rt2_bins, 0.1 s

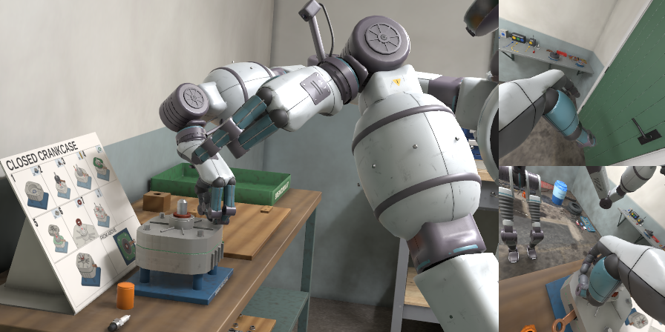R 677 32 982, 0 -2 -100, -68 73 -1, 0, tips 25 45 132, 28 70 135, 9 54 89. L 532 589 1231, 79 4 -61, 8 -100 4, 68, tips 21 2 153, 21 -118 155, 9 -54 93. Base. Camera 272 1553 1380, 21 -96 -17, -97 -23 7

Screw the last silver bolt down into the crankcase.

0 128 128 128 128 128 93 254 128 128 128 128 128 128 128 128 127 128 128 128 128 128 128 110 128 128 128 128 128 128 128 128 128 128 128 128
